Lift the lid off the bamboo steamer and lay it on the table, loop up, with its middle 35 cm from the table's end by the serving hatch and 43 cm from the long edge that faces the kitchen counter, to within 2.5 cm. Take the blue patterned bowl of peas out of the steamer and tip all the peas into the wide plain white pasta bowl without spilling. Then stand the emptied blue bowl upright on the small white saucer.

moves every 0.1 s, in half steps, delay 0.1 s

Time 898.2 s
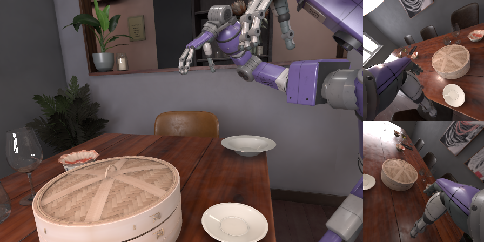C513 R514497458500600500409500458096t515488623i521606624m504606625r487607622e575498508 L540486361500600500591500542096t515512623i521394624m504394625r487393622e599473315

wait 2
Ri501500500r500489501
Ri502500500m501500500r500458494
Rm502500500r502436467
Rm502500500r503449447
Ri501500500r502477457
Rr501496479
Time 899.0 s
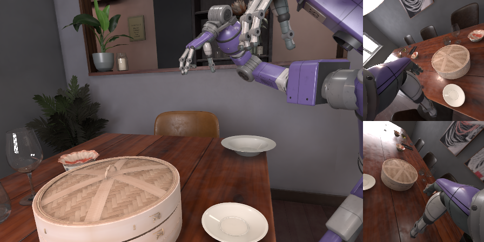C513 R514497458500600500409500458096t515488623i523606624m506606625r489543591e575498508 L540486361500600500591500542096t515512623i521394624m504394625r487393622e599473315

Rr500499493
Ri500498501r500500495
R494502492497502501500t500506501i500491501m500494500r500501496
R488508481496504501500t500511501i500486501m500488500
R474516465492506504500t500511501i500488500m500488500
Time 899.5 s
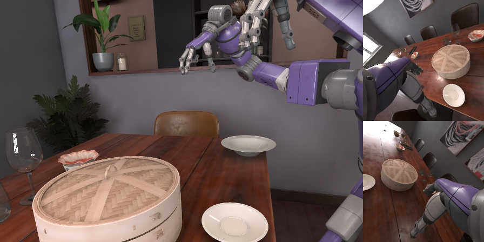C513 R514497458500600499409499459096t515489623i524602625m506605625r490540567e575498508 L540486361500600500591500542096t515512623i521394624m504394625r487393622e599473315

R463522449488508504500t500513500i500490499m500488500
R452528432485512505500t500513500i500489500m500488500
R446530424483512507500t500513500i500488500m500488500
R444532419480514508500t500513500i500487500m500488500
R443534420480514508500t500511500i500490500m500488500
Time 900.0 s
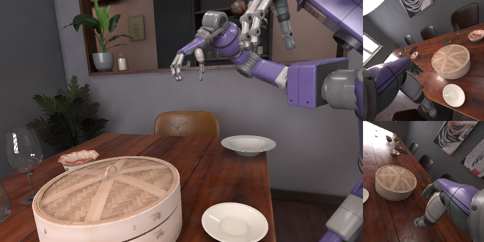C513 R503503443496599489406492467059t515509624i524582625m506585625r490540566e573493505 L540486361500600500591500542096t515512623i521394624m504394625r487393622e599473315

R443534420480514508500t500509500i500495500m500495500
R442534418480514510500t500502500i500497500m500495500
R443534416480514510500t500502500m500497500
R442534418480514510500t500502500i500497500
R442534418478514507500t501513498i499493499m500493498r500500497
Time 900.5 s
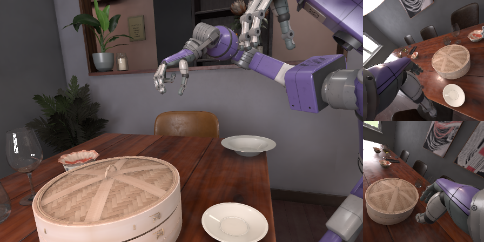C513 R488512421487596474404482481038t515520624i524572625m506573625r490540566e566485496 L540486361500600500591500542096t515512623i521394624m504394625r487393622e599473315

R442534418478514507500t500502500i500499500m500498500r500500499e456482440
R442532418480514510500t500499500i500502500m500501500r500500501e451490434
R442532418480516510500r500500502
R442532418480514508500r500500501
R443534416482512509500
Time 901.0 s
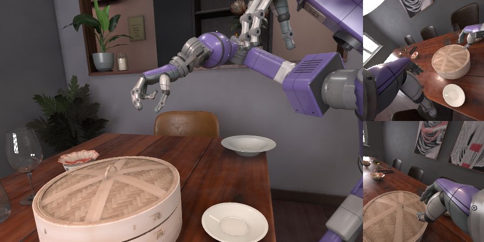C513 R472520399476589460404473498033t515523624i523571625m506571625r490540566e554480479 L540486361500600500591500542096t515512623i521394624m504394625r487393622e599473315

R441536415485510507500
R443536416490508505500e449538416
R448542426492506504500e451556428
R457554442e458568445
R469554461e470562464
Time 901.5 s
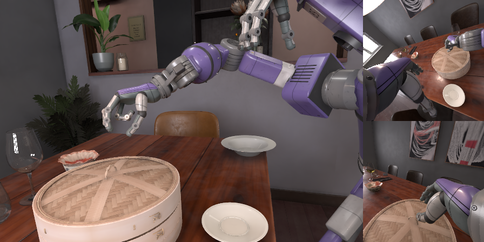C513 R458530378470583453405470508034t515522624i523571625m506572625r490540566e541487458 L540486361500600500591500542096t515512623i521394624m504394625r487393622e599473315

R484544479e481546481
R494526492
R498510499
hold
hold
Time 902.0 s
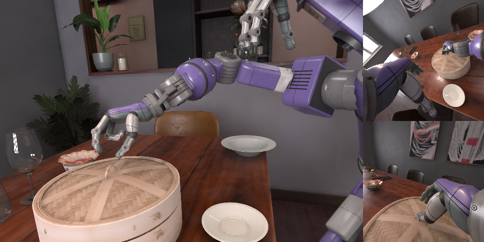C513 R453540372469582452405469509034t515522624i523571625m506572625r490540566e537496453 L540486361500600500591500542096t515512623i521394624m504394625r487393622e599473315

R500500500
R500506500t500505500i500495500m500494500
R500514500i500490500m500489500
R500526500i500496500m500493500
R500534500t500504500i500495500m500495500
R500538500t500503500
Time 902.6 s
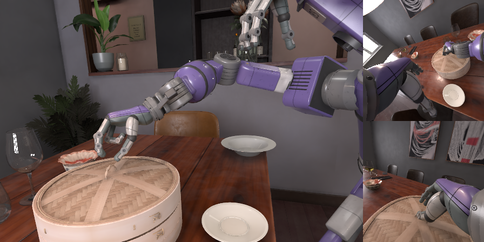C513 R453543372469582452405469509022t515527624i523564625m506563625r490540566e536498453 L540486361500600500591500542096t515512623i521394624m504394625r487393622e599473315

R500534500t500503500
R500528500t499500500
R500520500t500507498i500496499m500496499r500500499
R500510500t500501500i500499500m500499500r500500499
Rt501504499i500498499m500498499
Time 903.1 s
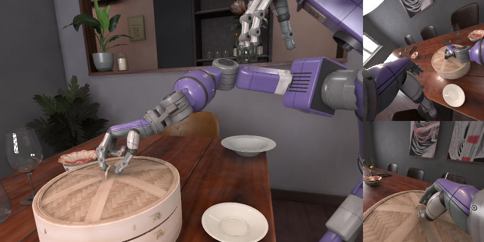C513 R453551372469582452405469509016t515531624i523561625m506561625r490540566e535502452 L540486361500600500591500542096t515512623i521394624m504394625r487393622e599473315

Rt501509497i499495498m500496498r500500498
Rt501508498r500500497
Rt500501500i500498500m500499500r500500497
Rt500501500i500498500m500500501r500500497
Rt500502500i500498500m500499500r500500497
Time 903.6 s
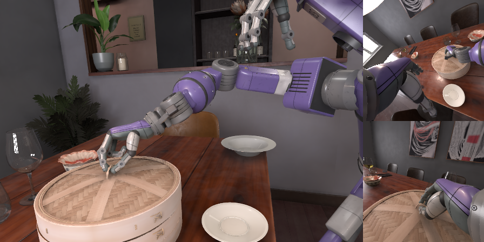C513 R453551372469582452405469509003t516540622i523558624m506556623r490540563e535502452 L540486361500600500591500542096t515512623i521394624m504394625r487393622e599473315

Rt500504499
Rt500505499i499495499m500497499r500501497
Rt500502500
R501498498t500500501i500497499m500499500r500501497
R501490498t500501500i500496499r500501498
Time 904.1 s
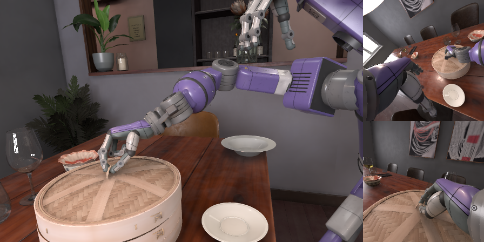C513 R453551372469582452405469509000t516541622i523557625m506554623r490541558e535502452 L540486361500600500591500542096t515512623i521394624m504394625r487393622e599473315

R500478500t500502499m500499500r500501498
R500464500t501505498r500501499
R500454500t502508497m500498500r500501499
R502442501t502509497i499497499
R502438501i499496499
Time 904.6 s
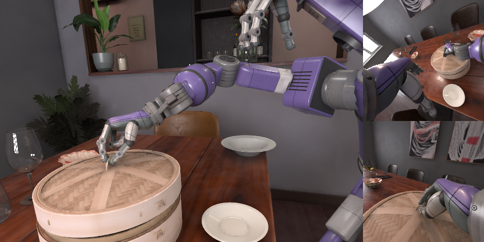C513 R453544372469582452405469509000t515540622i523556625m506553623r490543556e536499452 L540486361500600500591500542096t515512623i521394624m504394625r487393622e599473315

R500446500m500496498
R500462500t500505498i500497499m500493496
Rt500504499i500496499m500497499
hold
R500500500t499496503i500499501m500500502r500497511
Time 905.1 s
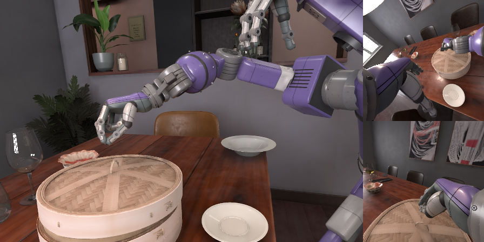C513 R453534372469582452405469509000t516544622i523553624m506552623r490543556e538493453 L540486361500600500591500542096t515512623i521394624m504394625r487393622e599473315

R500500500t499497503i500498501m500499502
Rt499499502i500497501
R500500500i500498500m500501500r500500502
R500502500503500499500t499500500i500501500m500503500
R502506501506500500500t500494500i501507500m500507500e499502497
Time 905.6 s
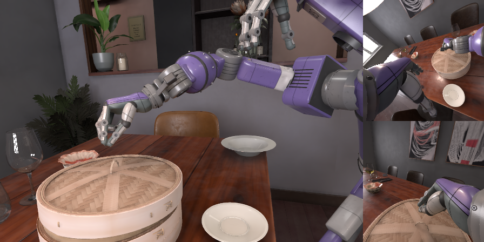C513 R453533372469582452405469509000t515541625i524551626m506552625r490540566e538493453 L540486361500600500591500542096t515512623i521394624m504394625r487393622e599473315

R504514501515502501500t500490500i501509500m500510501e498508495
R504522501522502499500t500490500i500511500m500510500e493518489
R504528501526502499500t500493500m500506500e492516480
R504530501529502497500e493514476
R504532499526504499500e493522478
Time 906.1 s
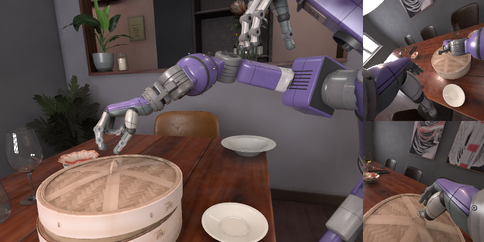C513 R454539373469589467405469505018t515530625i524564626m506564625r490540566e536496450 L539486361500600500591500542096t515512623i521394624m504394625r487393622e599473315

R503532499522502499500e488536481
R502532501513502498500e492536493
R501530503
R502524501
R500514500
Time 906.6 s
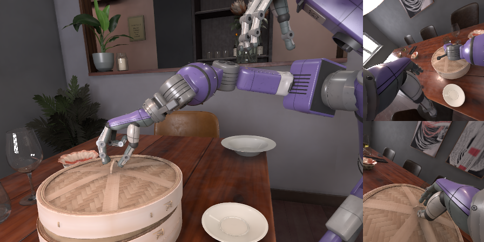C513 R455547374470593480405469503019t515530625i524564626m506564625r490540566e534503447 L539486361500600500591500542096t515512623i521394624m504394625r487393622e599474315

R500508500
R500504500
hold
hold
R500502500t500502500i500498500m500499500
Rt500506500i500494500m500495500
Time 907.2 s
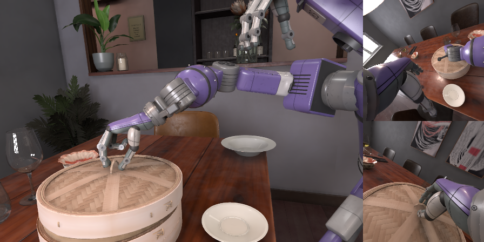C513 R455549374469593480405469503019t515530625i524564626m506564625r490540566e534504447 L540486361500600500591500542096t515512623i521394624m504394625r487393622e599473315

Rt500506500i500494500
Rt500506500i500493500m500495500
Rt500505500i500493500m500495500
Rt500505500i500493500m500495500
R500490500t500505500i499498499m500495500
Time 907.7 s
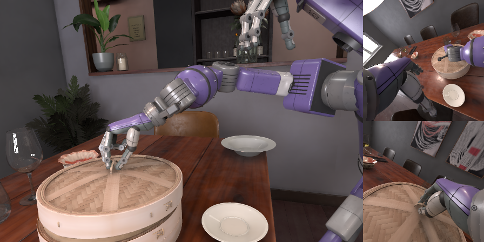C513 R455549374469593480405469503004t515538625i524556626m506557626r490540566e534504447 L540486361500600500591500542096t515512623i521394624m504394625r487393622e599473315

R500482500t500505500i499499499m500495500
R501474498t500505498i499494498m500498499
R501468498t501512495i498490497m500497497r500500497
R502456501t502517492i498488496m499495496
R501446503t503519492m499494496r500500497
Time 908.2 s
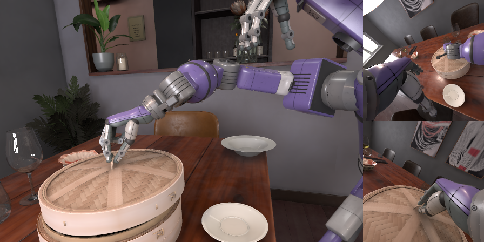C513 R455544374470593480405469503000t515540624i524553626m506552624r490540564e535502446 L539486361500600500591500542096t515512623i521394624m504394625r487393622e599473315

R500446500t503520492i497490496r500500497e502492501
R500458500t504519492i497490496m500493496
R499478502i497490496m500492496r500500497
Rr500501497
hold
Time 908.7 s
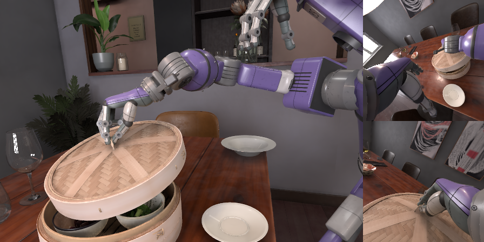C513 R455534374469593480405469503000t514543623i524551625m507552624r490540560e535499447 L539487361500600500591500542096t515512623i521394624m504394625r487393622e599473315

hold
R505492517497500503500i496489496r500501498
R508486537491500507500
R511480565485500512500
R515478588479500516500t504518492i497488495r500501499
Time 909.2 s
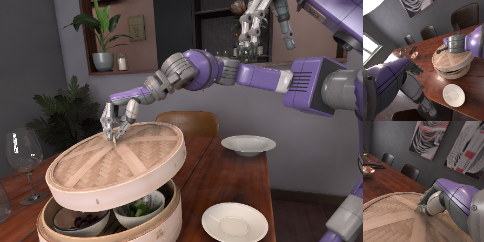C513 R456532379466591476406466504000t514543623i523552626m507552624r490542557e536499452 L539486361500600500591500542096t515512623i521394624m504394625r487393622e599473315

R518484604476500519500e534532627
R522494612477500517500
R521500614485498512500
R519498613
R517498612
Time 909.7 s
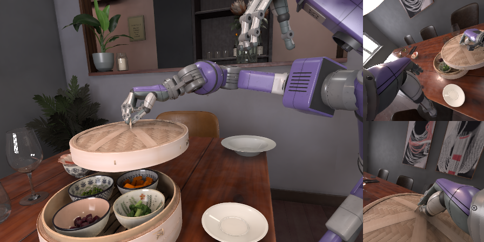C513 R460529406454580461412454510000t514543623i523551626m507552624r490543556e546506482 L539486361500600500591500542096t515512623i521394624m504394625r487393622e599473315

R519500615
R519500615
R519500615
R517498612
R517500612
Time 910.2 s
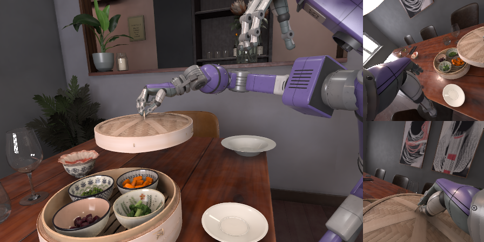C513 R465529436454580461412454510000t514543623i523551626m507551624r490543556e563511502 L539486361500600500591500542096t515512623i521394624m504394625r487393622e599473315

R519502615
R518510610
R516528603e557528531
R515550595e553518525
R512576579e545514518
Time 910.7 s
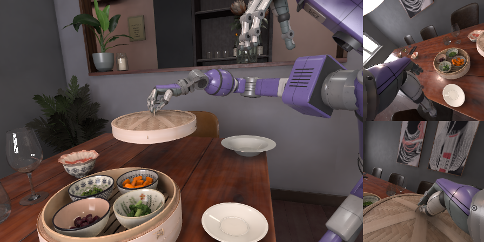C513 R470533464454580461412454510000t514543623i523551626m507551624r490543556e579520512 L540486361500600500591500542096t515512623i521394624m504394625r487393622e599473315

R508592554e531518509
R505598529e515512505
R502592511
R501578503
R501556498
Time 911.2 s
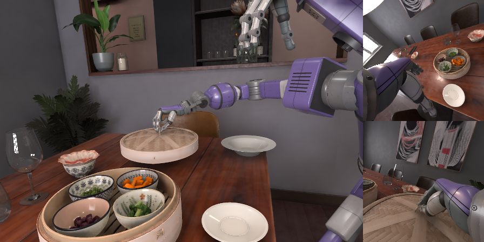C513 R472558475454580461411455510000t514543623i523551626m507551624r490543556e586523515 L539486361500600500591500542096t515512623i521394624m504394625r487393622e599473315

R501540498
R502534501
R500530500
R500526500
R500514500
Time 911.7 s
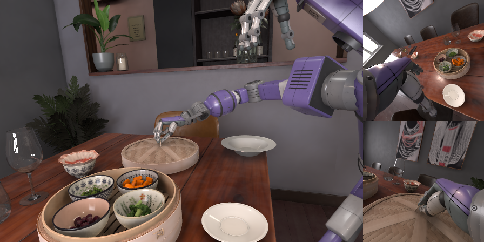C513 R471568475454580461412454510000t514543623i523551626m507551624r490543556e584525514 L539486361500600500591500542096t515512623i521394624m504394625r487393622e599473315

hold
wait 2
R500504500t502509497i499494498m499496498
R502502501t500499500i500499500m500499500
Ri500501500m500501500
R502500501t500498500i499501500m500502500
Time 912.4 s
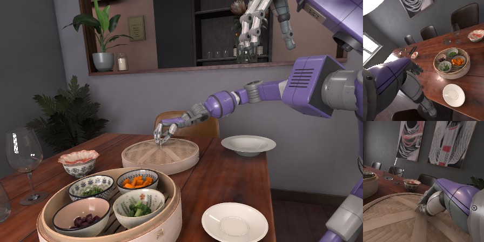C513 R472569475454580461412454510000t515543623i524552626m507552624r490543556e584526514 L540486361500600500591500542096t515512623i521394624m504394625r487393622e599473315

R502498501t500498500i500502500m500503500
R503496503t500498500i500507501m500503500
R506490506t500490500i500511498m500509500r500499504
R508482507t501482500i500521497m500514501r500499505
R507472505t501481500i500519497m500516501r500499505
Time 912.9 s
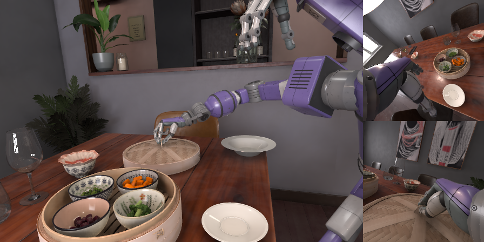C513 R472568475455580461411455510003t514538624i523556627m507556624r490542557e585525514 L539486361500600500591500542096t515512623i521394624m504394625r487393622e599473315

R501462498t501489501i501513500r500499505
R495442485i501504501r500499505
R490432469502496501500r500499504
R478444441506486502500
R470468417511476504500
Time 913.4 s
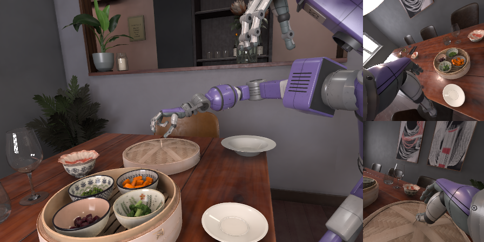C513 R472556473455580461411454509037t515521625i524573625m507572625r490541565e586523515 L540486361500600500591500542096t515512623i521394624m504394625r487393622e599473315

R465486407515470505500
R468496410517468506500
R469498413517466506500
R469500415517466506500
R468498412517468506500
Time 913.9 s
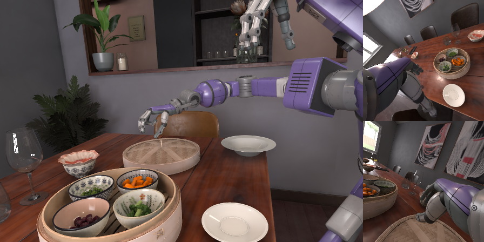C513 R464552450462584461415452480037t515521625i524573625m507572625r490540566e570517507 L540486361500600500591500542096t515512623i521394624m504394625r487393622e599473315

R468500410517466506500e436492448 Le501500498
R468498410517466506500
R471502415517466506500
R469498413517466506500
R468500410515468505500
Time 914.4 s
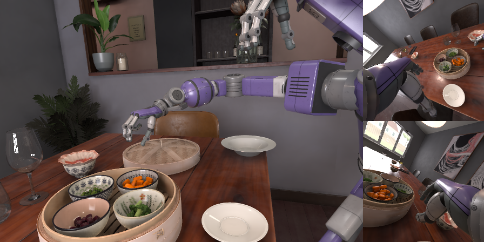C513 R456552427469588463428453448037t515521625i524573625m507572625r490540566e553515493 L540486361500600500591500542096t515512623i521394624m504394625r487393622e599473315

R466498403513472505500
R466502399511478506500
R467514408507488505500
R469528421
R478534450
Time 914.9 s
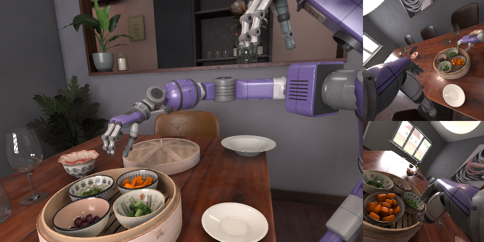C513 R448553403474591466444458429037t515521625i524573625m507572625r490540566e538517469 L540486361500600500591500542096t515512623i521394624m504394625r487393622e599473315

R486532474
R494520492
hold
hold
hold
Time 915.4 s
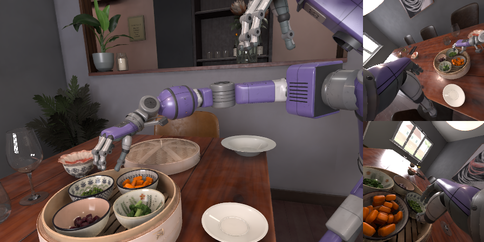C513 R444559395473590467444457429037t515521625i524573625m507572625r490540566e535521460 L540486361500600500591500542096t515512623i521394624m504394625r487393622e599473315

hold
R498506499t500504499i500498500m499497500
R499514497t500509499i500493500m499492500
R497526497t500511500i500489500m500490500
R495532496t500503500m500495500
R496538494t500502500i500496500m500496500
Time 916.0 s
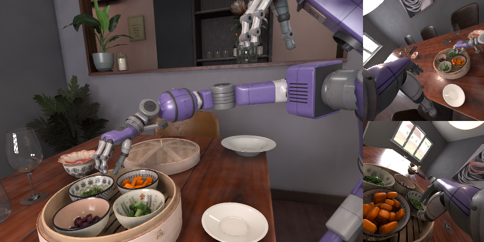C513 R444563395473590467444457429020t515530624i524565625m506564625r490540566e535522460 L540486361500600500591500542096t515512623i521394624m504394625r487393622e599473315

R496536494i500501500m500499500
R498530495t500508498i499498499m500496498r500500499
R499520497t500503500i500498500m500499500r500500501
R500510500t500504499i500498500m500497499r500500499
Rt500497501i500501501m500501501r500500501
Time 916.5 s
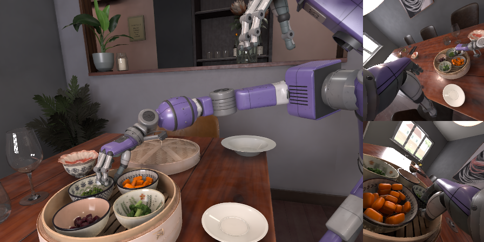C513 R443570394473591467444457429012t515534623i524562625m506561624r490540566e535527456 L540486361500600500591500542096t515512623i521394624m504394625r487393622e599473315

Rt500501500i499500500m500499500
Rt501509498i499496499m500496499r500500498
Rt500502500i500496500m500498500r500499500
Rt499501501m500497501r500500501
Rt499499502i501498501m500497501r500500501
Ri501496500m500496500
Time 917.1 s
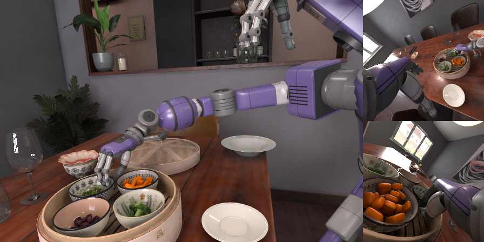C513 R443570394473590467444457429007t515536624i523558625m506558625r490540566e535527456 L540486361500600500591500542096t515512623i521394624m504394625r487393622e599473315

Rt500504500i500495500m500500499
Rt500505500i500495500m500501500
R500498500t500503500i500499500m500500501
R500488500497500501500t502516494i498492496m499492497r500500499
R500476500494500504500t504530484i496484492m499485492r500500497
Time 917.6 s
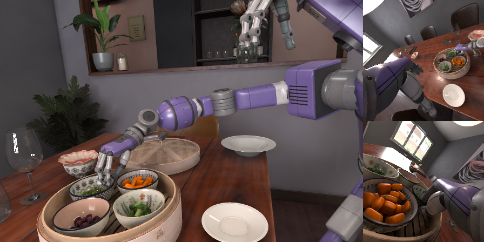C513 R443570394473590467444457429002t515538625i524555626m506556626r490540566e535527456 L540486361500600500591500542096t515512623i521394624m504394625r487393622e599473315

R501458503488500511500t506539476i495479489m499481488
R501442503485500512500r500500497
R501428503486500510500t506537478i495479489m498479487r500500497
R502426501492500506500i496478489m499479488
R502440501497500503500t507536479r500500497
